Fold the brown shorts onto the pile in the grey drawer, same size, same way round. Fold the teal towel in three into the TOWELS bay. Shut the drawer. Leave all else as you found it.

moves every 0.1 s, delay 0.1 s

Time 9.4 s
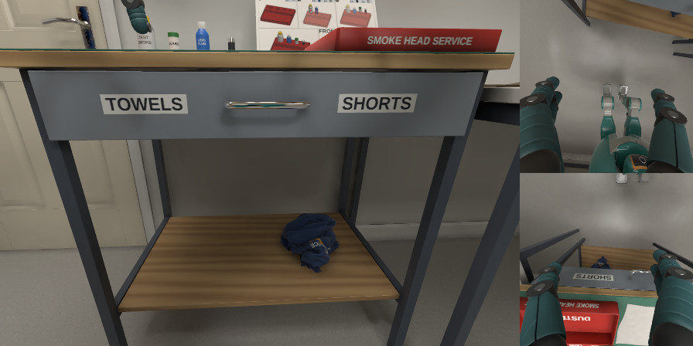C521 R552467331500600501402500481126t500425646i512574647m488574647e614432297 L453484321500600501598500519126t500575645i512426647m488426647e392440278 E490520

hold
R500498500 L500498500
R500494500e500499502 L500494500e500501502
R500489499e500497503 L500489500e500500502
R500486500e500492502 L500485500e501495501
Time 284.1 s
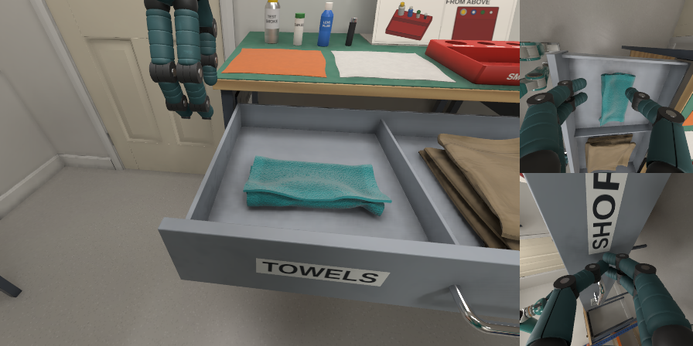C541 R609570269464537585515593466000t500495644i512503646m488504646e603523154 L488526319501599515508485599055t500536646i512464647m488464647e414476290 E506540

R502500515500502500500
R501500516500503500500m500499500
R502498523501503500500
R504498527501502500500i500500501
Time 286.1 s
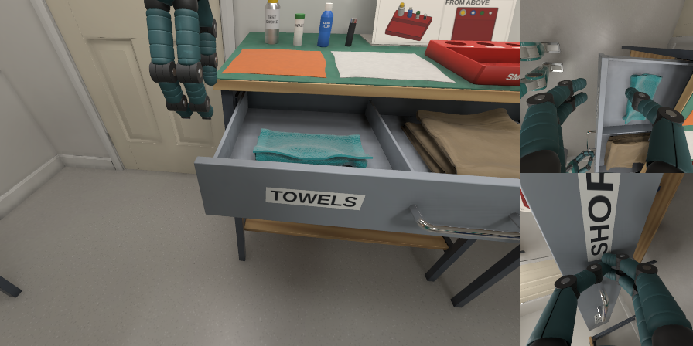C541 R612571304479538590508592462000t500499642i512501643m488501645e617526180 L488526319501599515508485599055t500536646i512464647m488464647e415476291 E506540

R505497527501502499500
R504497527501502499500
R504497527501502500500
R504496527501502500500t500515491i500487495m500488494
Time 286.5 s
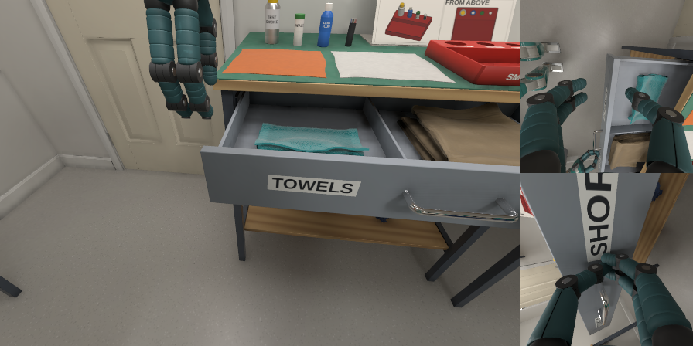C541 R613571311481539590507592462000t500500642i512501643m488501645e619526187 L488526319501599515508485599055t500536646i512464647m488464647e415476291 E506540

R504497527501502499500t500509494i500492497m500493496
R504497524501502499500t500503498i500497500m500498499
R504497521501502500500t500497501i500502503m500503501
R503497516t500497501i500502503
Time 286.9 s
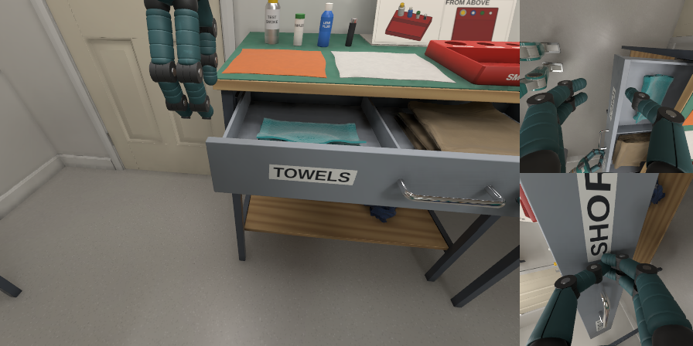C541 R614571317484539591506592462000t500497643i512501643m488503645e620526192 L488526319501599515508485599055t500536646i512464647m488464647e415476291 E506540

Rt500499500i500501502m500501500
Rt500509495i500493498m500492496
Rt500518489i500487494m500485492
Rt500521487i500484493m500484491
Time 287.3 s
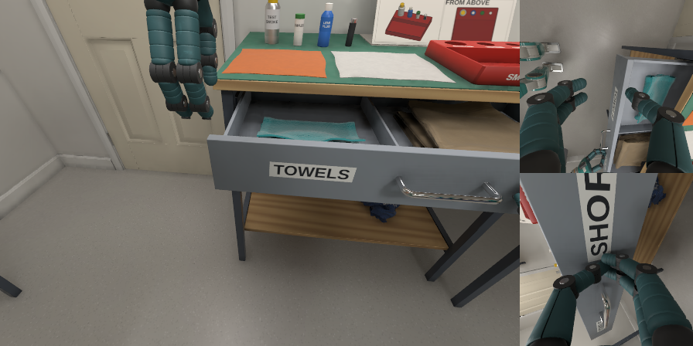C541 R614571318485539591506592461000t500497643i512501643m488503645e619527193 L488526319501599515508485599055t500536646i512464647m488464647e415476291 E506540

R503497511
R503496516502501499500t500518489
R504496523502502499500t500518489m500485492
R505495528502503500500
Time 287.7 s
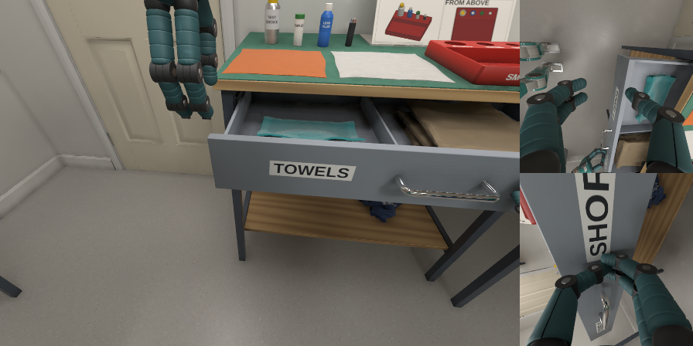C541 R614571321486539591506592462000t500500642i512500643m488502644e618529196 L488526319501599515508485599055t500536646i512464647m488464647e415476291 E506540

R505495531502503500500
R504495531502503500500t500517489i500485494m500486492
R505495530t500511493i500490497m500491495
R505495530502502499500t500505497i500495499m500496498
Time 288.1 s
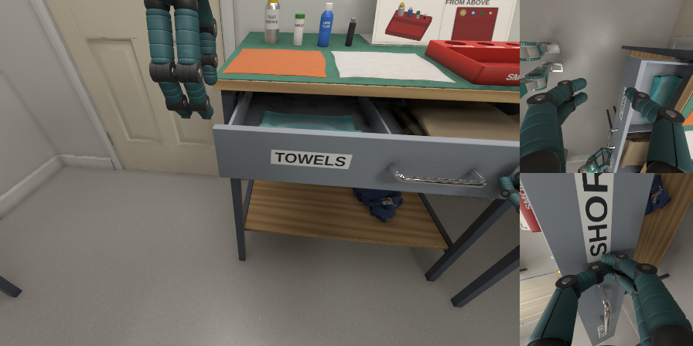C541 R615571330489538592503593462000t500500642i512501643m488502644e614532204 L488526319501599515508485599055t500536646i512464647m488464647e415476291 E506540

R505495531502503499500t500499500i500500501m500501500
R504496531501503500500t500496502i500502503m500503502
R504496530501503500500t500498501i500501503m500501501
R504496530502503499500t500508496i500493499m500493497
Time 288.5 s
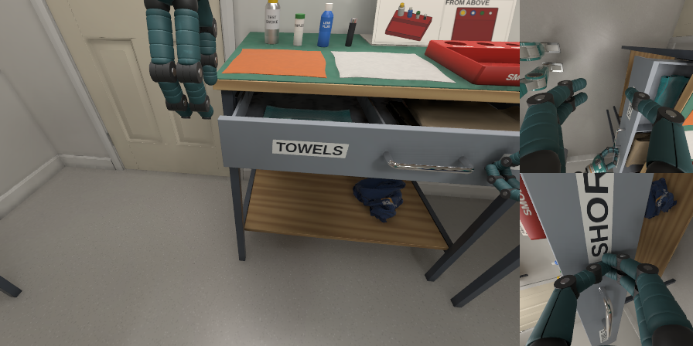C541 R616571340494538592502593462000t500498643i512503644m488505646e610534213 L488526319501599515508485599055t500536646i512464647m488464647e415476291 E506540

R504496530502502499500t500516490i500485494m500485492
R504496531502502500500t500519488i500483493m500483491
R504495531502503500500
R504494530502503499500
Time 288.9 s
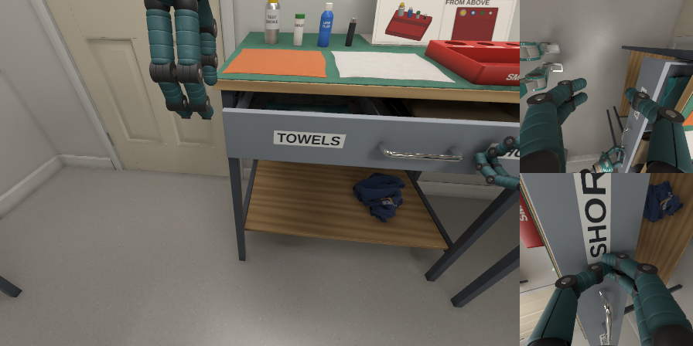C541 R617571348497537593501593463000t500500641i512501643m488502645e607535220 L488526319501599515508485599055t500536646i512464647m488464647e415476291 E506540

R504494530502503499500t500517489i500484493
R505494530
R504493530502502500500
R504493530502503500500
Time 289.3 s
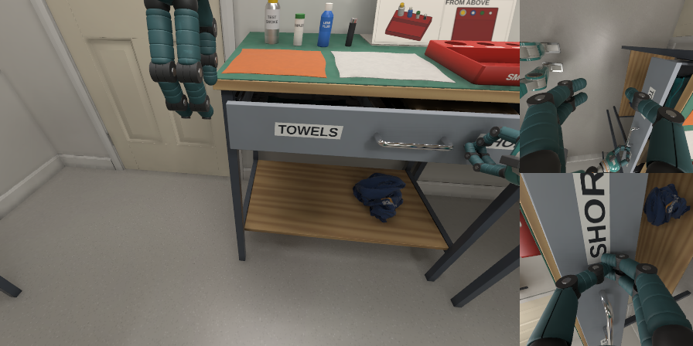C541 R618571357501536593500593464000t500501641i512501643m488501644e604533229 L488526319501599515508485599055t500536646i512464647m488464647e415476291 E506540

R503494527t500513492i500487495m500488494
R503493522501502499500t500508495i500492498m500493496
R503493516t500502499i500497501m500498499
Rt500495502i500502503m500503502
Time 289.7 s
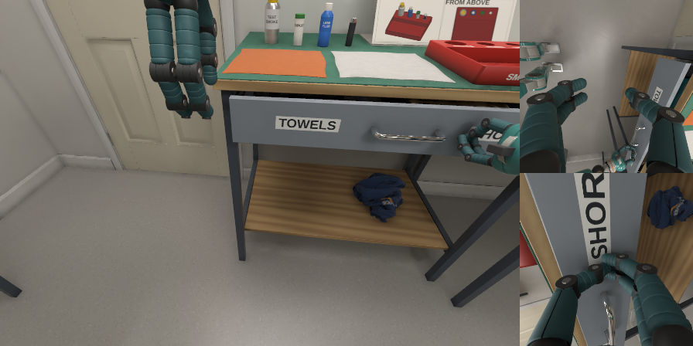C541 R618571364505536593498593464000t500500642i512502643m488502645e601531238 L488526319501599515508485599055t500536646i512464647m488464647e415476290 E506540

R501495508t500497501i500501502m500502501
Rt500507496i500493498m500493497
Rt500516490i500485493m500485492
R500495509t500519489i500483492m500483491
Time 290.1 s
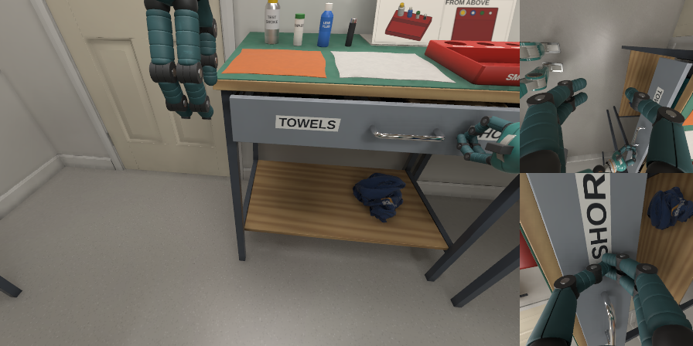C541 R619571364505536593498593464000t500500642i512501643m488503645e601530239 L488526319501599515508485599055t500536646i512464647m488464647e415476290 E506540

R500494510
R501493511
R501493512
R501493513
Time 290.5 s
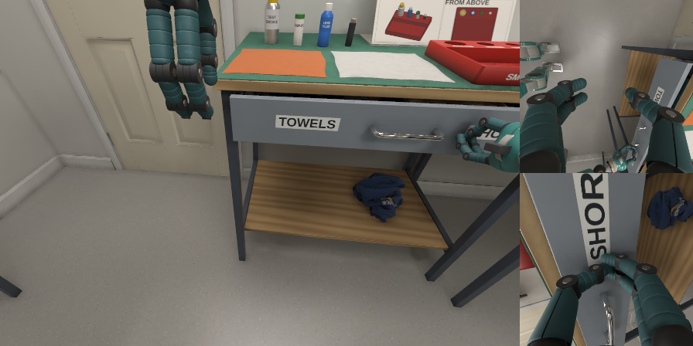C541 R619571366505536593498593464000t500501641i512501643m488502644e601529241 L488526319501599515508485599055t500536646i512464647m488464647e415476291 E506540

R500494513
R500494512t500515490i500485494m500485492
R500494512t500510494i500490497m500490495
R500494512t500504497i500495499m500495498
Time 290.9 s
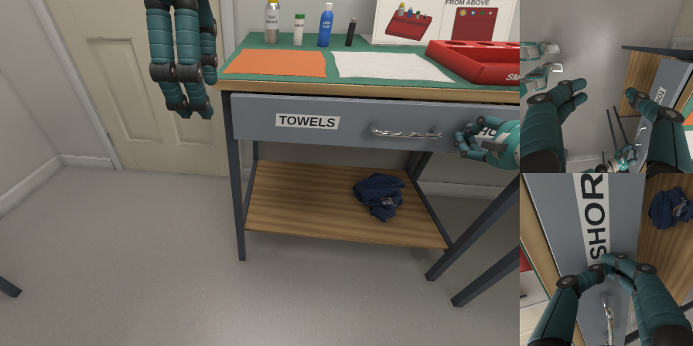C541 R619571368505536593498593464000t500501642i512501643m488502644e602527243 L488526319501599515508485599055t500536646i512464647m488464647e415476291 E506540

R500494511t500498501i500500502m500500501
R500494511t500495502i500503503m500503502
R500495511t500502499i500498501m500498499
R500495511t500511494i500490497m500490495
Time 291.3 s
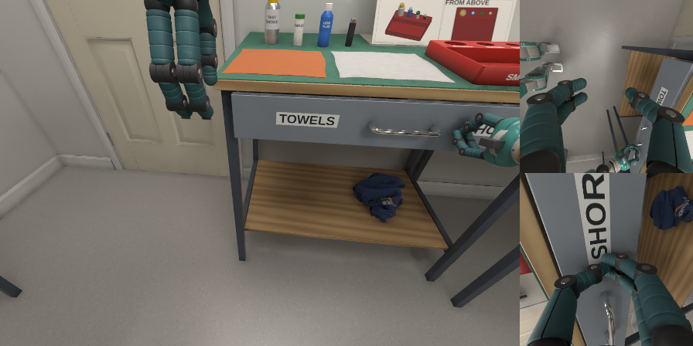C541 R619571370505535593498594465000t500498642i512501644m488503645e603525246 L488526319501599515508485599055t500536646i512464647m488464647e415476291 E506540

R500495511t500518488i500484492m500484491
R500494511t500518489i500485493
R500494511
R500493511
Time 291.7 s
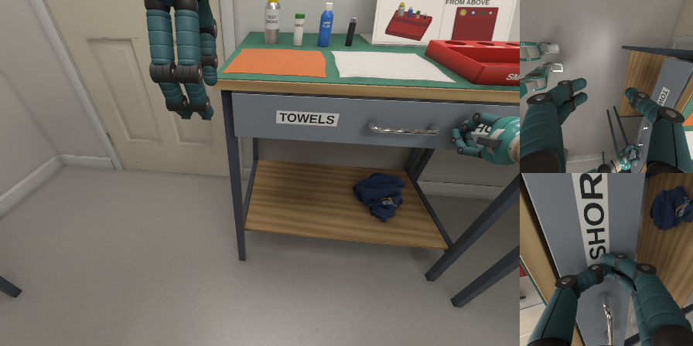C541 R619571371505536593498593464000t500501641i512500643m488501644e602524248 L488526319501599515508485599055t500536646i512464647m488464647e415476291 E506540

R500493511t500517490i500485494
R501493511
R501493511
R501493511t500515490i500486494m500487493
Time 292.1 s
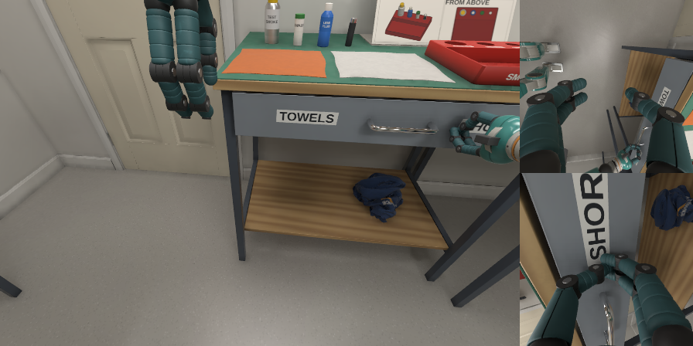C541 R619571372505535593498593465000t500501642i512500643m488501644e600524250 L488526319501599515508485599055t500536646i512464647m488464647e415476291 E506540

R501493513t500510494i500491497m500492496
R501502502500500500500t500504497i500496500m500497499
Rt500498500i500501503m500502502
Rt500494502i500503503m500504502
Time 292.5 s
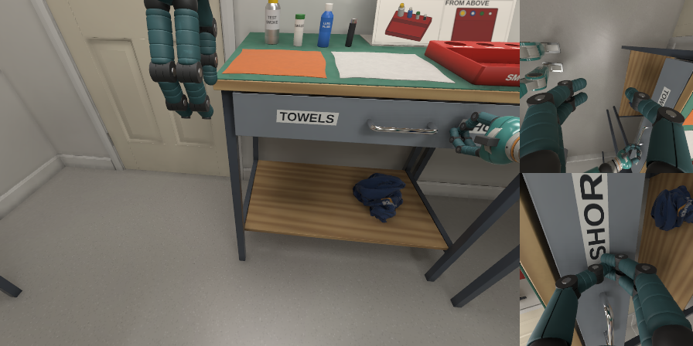C541 R620572372505535593498594465000t500500642i512501644m488502645e599524250 L488526319501599515508485599055t500536646i512464647m488464647e415476290 E506540

Ri500505504
Ri500505503m500504501
Rt500496501
R499498503
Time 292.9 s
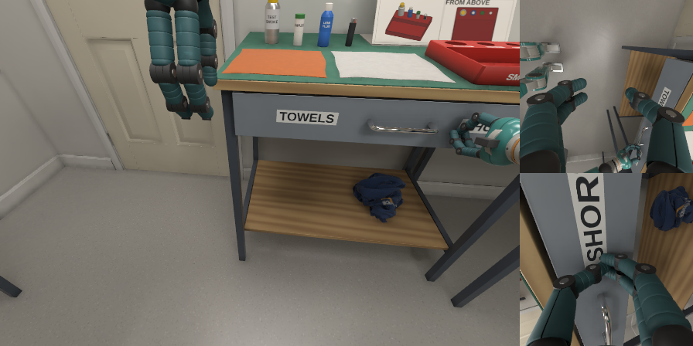C541 R620572372505536593498593465000t500498642i512500644m488503645e599524250 L488527319501599515508485599055t500536646i512464647m488464647e415476290 E506540

R499497498t500489503i500512504m500510502
R496496492t500474505i500525505m500520503
R494497486500499501500t500464504i500537503m500531502e511508478
R493496483t500470502i500528501m500531500e500517475
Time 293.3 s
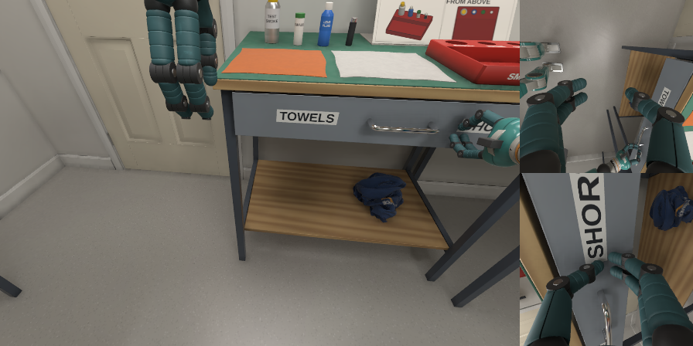C541 R619571369504536593498593464029t500476646i512522648m488522648e603525244 L488527319501599515508485599055t500536646i512464647m488464647e414476290 E506540

R496496481500500500500t500475498i500522498e494521474
R498496478t500489498i500511498e492522472
R497495475t500496499m500504499
R494493474t500502500i500502499m500501499
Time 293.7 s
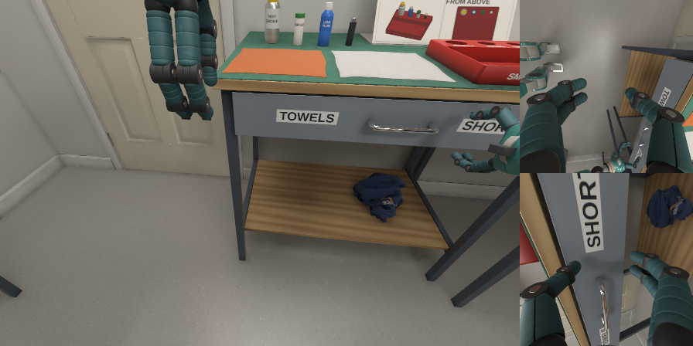C541 R617570361504536593498593464071t500454645i512542647m488543647e601532236 L488527319501599515508485599055t500536646i512464647m488464647e414476290 E506540

R491491475499499500500t500502501
R490490475
R491490476499499500500
R490491476499498500500
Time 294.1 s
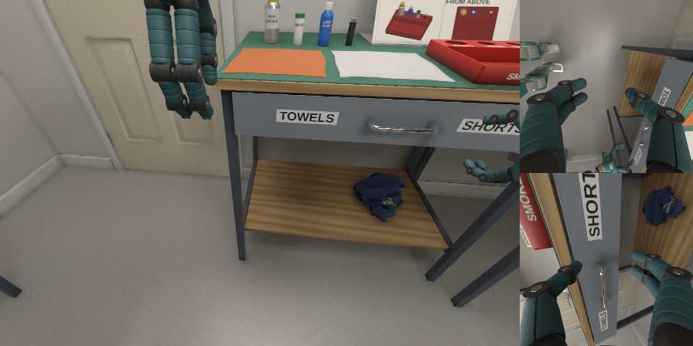C541 R613566348503538593498593462070t500456646i512543646m488543647e596540220 L488526319501599515508485599055t500536646i512464647m488464647e414476290 E506540

R490491476499498500500
R490491475499499500500
R490490476499499500500
R490491476498498500500
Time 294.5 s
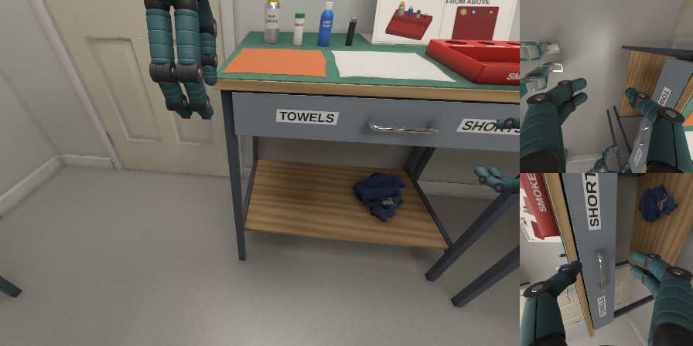C541 R609562337502539592499592461070t500456646i512543646m488543647e594543209 L488526319501599515508485599055t500536646i512464647m488464647e414476290 E506540

R490491476
R490491476499499500500
R490491476499499500500
R491492480499498500500
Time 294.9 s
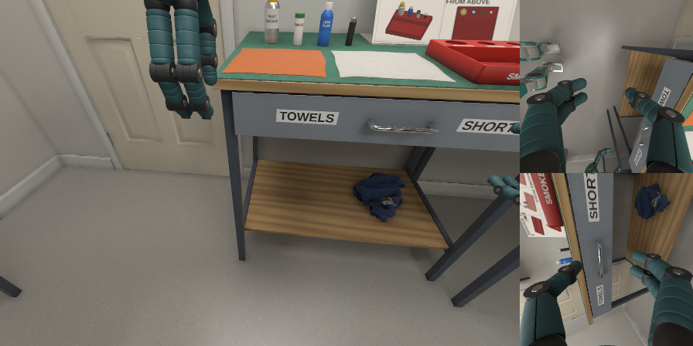C541 R605558326500542591500591458070t500456646i512543646m488543647e592544199 L488526319501599515508485599055t500536646i512464647m488464647e414476290 E506540

R494494485
R497497492
hold
hold
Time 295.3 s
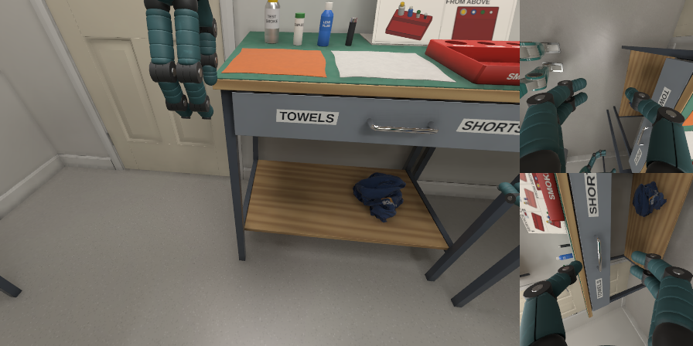C541 R603556322499542591501591458070t500456646i512543646m488543647e592544195 L488526319501599515508485599055t500536646i512464647m488464647e414476290 E506540

hold
hold
hold
hold
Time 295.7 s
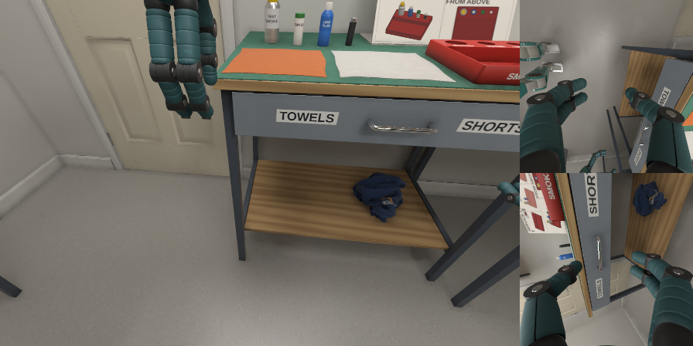C541 R603556322499542591500591458070t500456646i512543646m488543647e592544196 L488526319501599515508485599055t500536646i512464647m488464647e414476290 E506540

hold
hold
hold
hold
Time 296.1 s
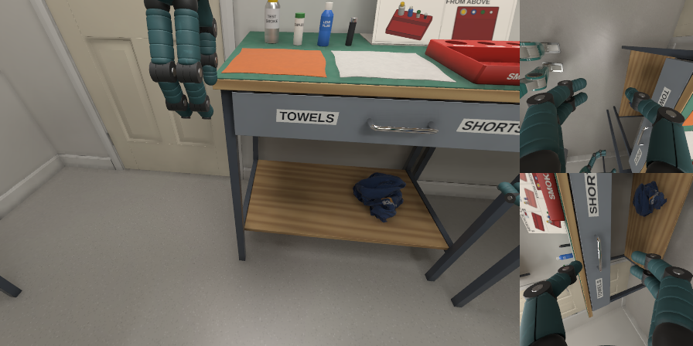C541 R603556322499542591501591458070t500456646i512543646m488543647e592544196 L488526319501599515508485599055t500536646i512464647m488464647e414476290 E506540

done
